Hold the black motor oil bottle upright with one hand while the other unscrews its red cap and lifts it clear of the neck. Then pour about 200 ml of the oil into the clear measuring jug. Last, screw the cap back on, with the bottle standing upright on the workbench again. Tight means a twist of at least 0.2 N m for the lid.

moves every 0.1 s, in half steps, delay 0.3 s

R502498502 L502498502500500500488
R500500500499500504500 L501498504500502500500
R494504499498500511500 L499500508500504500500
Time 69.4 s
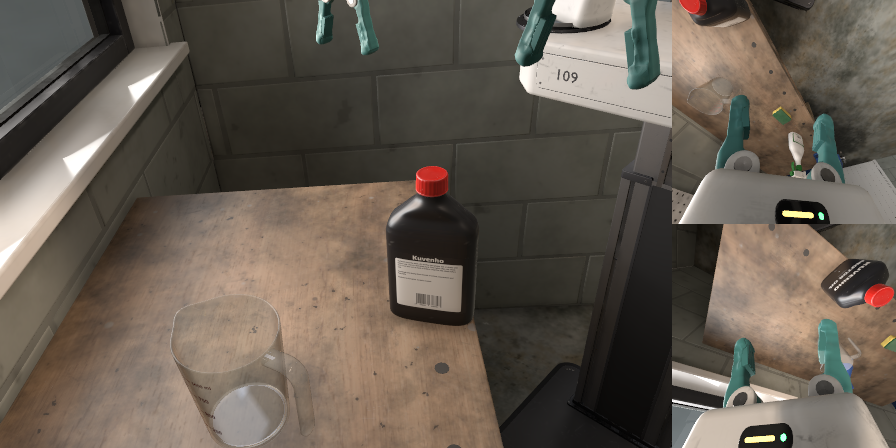C535 R498562439500600500568500426072e565473458 L542544352500600500568500426072e621494348

R485508496493500521500 L498500512500504500500
R477514494490500534500 L498500514500506500500
R472520490487500545500 L495502519500508500500
R469522487486500551500 L492506526500510500500
R469524485485500553500 L489508532500512502500
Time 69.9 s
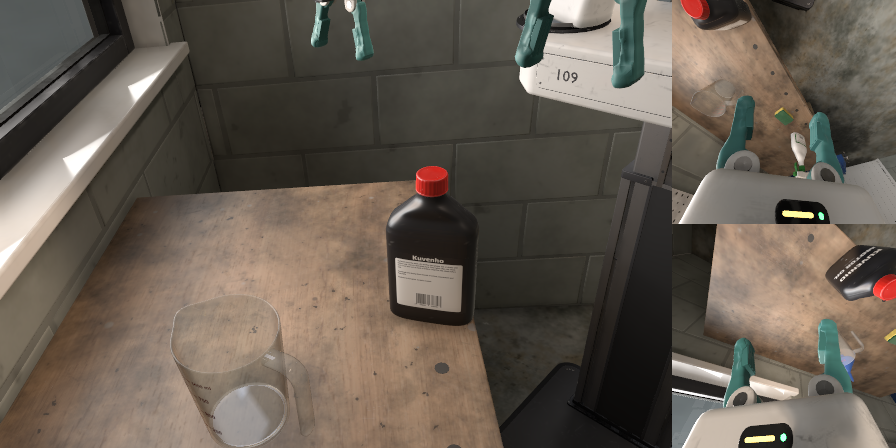C535 R495564439489599497567505426072e566473459 L541544354500600500566500425060e620494348

R471524485485498553500 L488508535500514502500
R480522487487496545500 L489506530500514500500
R488516488489492530500 L492506526500510500500
R494512489491490520500 L495506519500508500500
R496510488490490516500 L495506519500508500500
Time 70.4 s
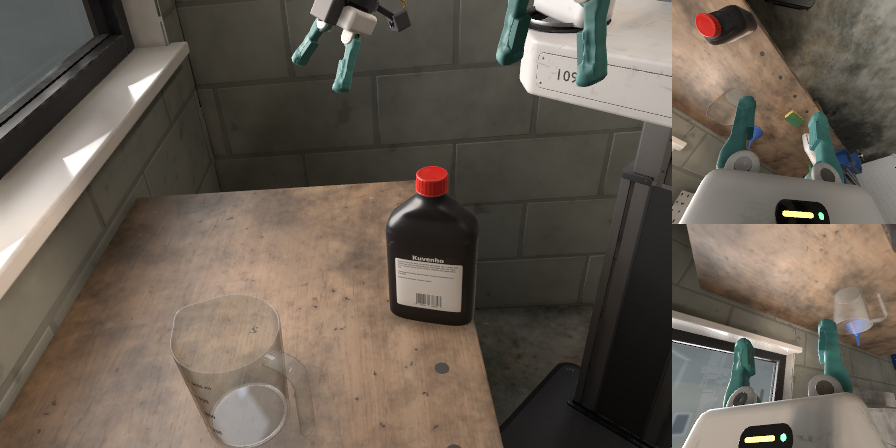C535 R487570435448584485561525425072e569472459 L538546361500600500557500418060e617495349

R496512488492486512500e468506514 L495506521500508502500
R493518483491474508500e454510526 L490512528500512502500
R494526477488462502500e442518538 L486516537500514500500
R497530472489452494500e436526551 L485520541500516500500
R502530473490446489500e434532566 L485520541500516500500
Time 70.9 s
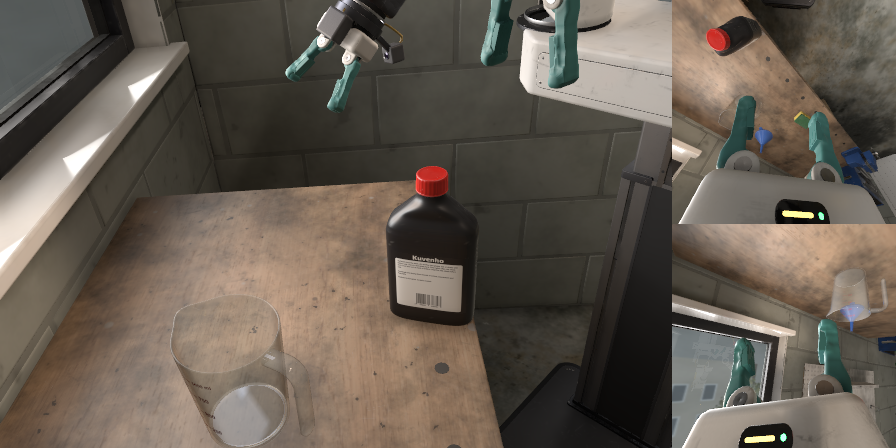C535 R484574431438573473565529430072e562473460 L536548366500600500550500414060e613496350

R504528475490446489500e436540565 L486522539500516500500
R506528475490446489500e439542547 L488524538500516500500
R508528474492446489500 L488526537500516502500
R512528474492446489500 L488528535500516502500
R514528473492446489500 L489530532500516500500
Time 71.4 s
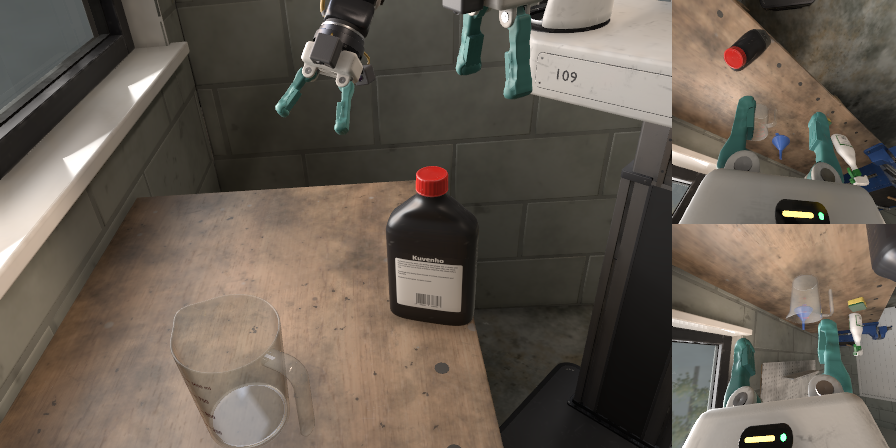C535 R484582424462572442591519463072e547480473 L531554377501600500537500407060e607499351

R516528475492448489500 L489528532500516500500
R518526477492448489500 L489530532500516502500
R518526477492446489500 L491532532500516502500
R519524479492446489500e449558484 L491532532500516500500
R521522478492448489500e454560479 L491534530500516500500
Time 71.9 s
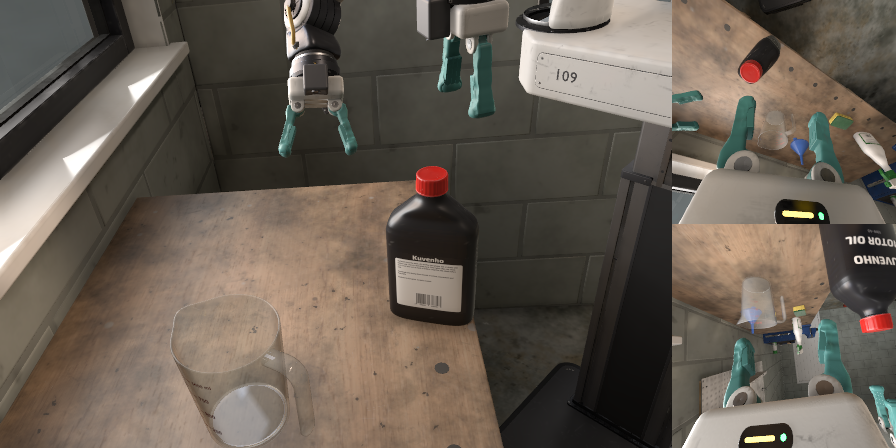C535 R486590417502569428599507510072e532491474 L527562386500600500523500403060e599503353

R521522480492448489500e457560461 L490534528500516500500
R521522482492448489500e462558442 L494532523502514502500
R522520484492448489500e469558434 L495532521502514502500
R524520484492448489500e474562431 L495530519500514500500
R524518486492448489500e481564432 L495528519500514500500
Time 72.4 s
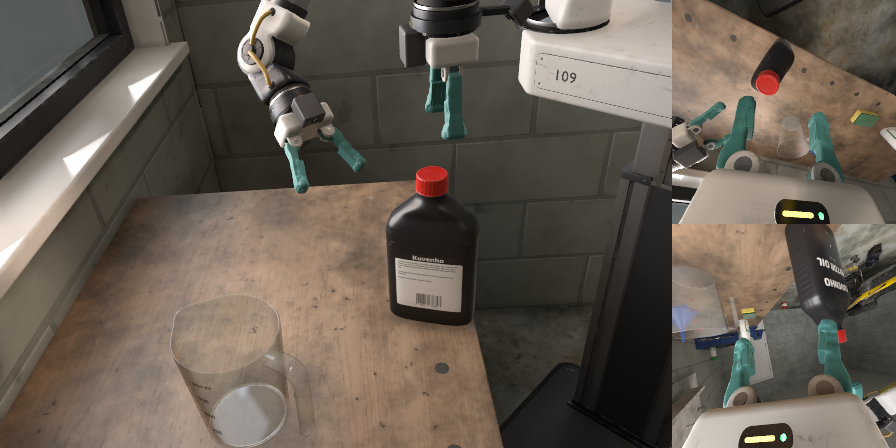C535 R491597412544561434583500556072e519506467 L523572394501600499508499400060e593508356

R524518488492448489500e486568431 L497526517500512502500
R524520488492452491500e496564430 L500520512500508502500
R524518488493460493500e501556443 L501512508500506500500
R523514490495472495500e503542457 L501508506500504500500
R517510495497484496500e504526475 L501508504500504500500
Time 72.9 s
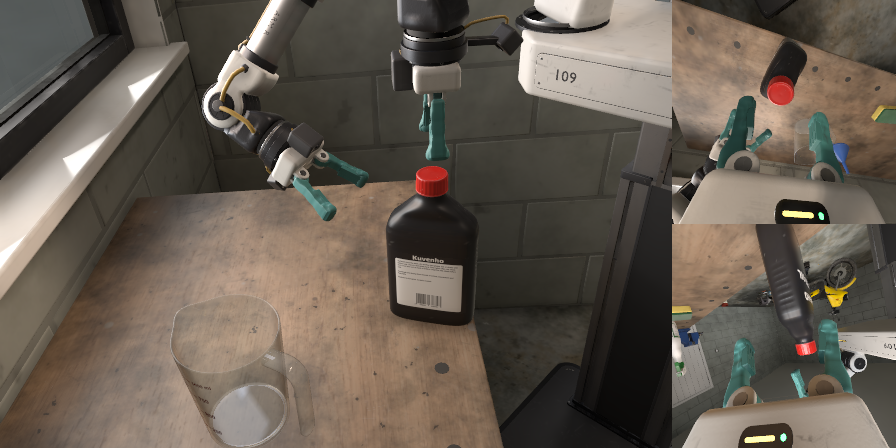C535 R496603408576551460548498588072e513522450 L521580399500600500496500400060e588513358

R512504498e500516486 L503504504
hold
R504498499500500500500
hold
hold
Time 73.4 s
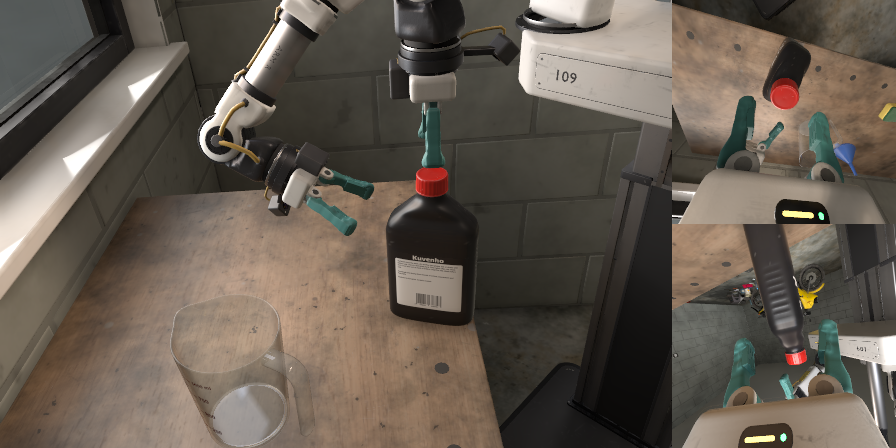C535 R499606407584547473531500595072e514530440 L521582400501600500493500400060e587515359

hold
R504496499 L506498499
R506496501 L506496499
hold
hold
hold
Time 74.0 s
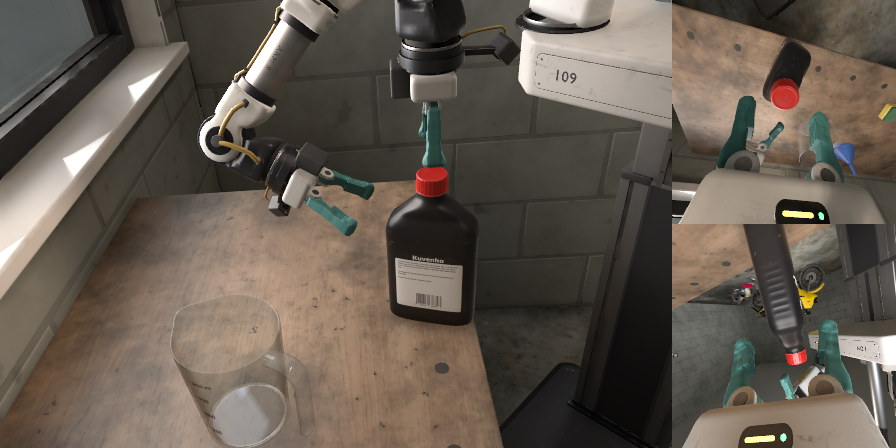C535 R500606407584547473531500595072e514530440 L521582400500600500493500400060e587515359

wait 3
R512504496 L504510499
R523514492 L504524501
R536526488e510502474 L502540502500500502500
R546534486e510502474 L502548500
R550534485 L504546499
